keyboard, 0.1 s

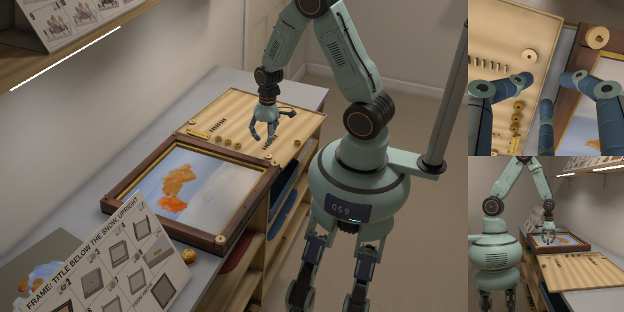R 125 998 1492, 0 100 -1, -70 0 -71, 35, tips 0 -26 147, 22 13 147, -22 13 146. Base. Camera 1110, 1 59 81, 100 -1 0

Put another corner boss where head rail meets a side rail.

> x1 B -12 0 0.0
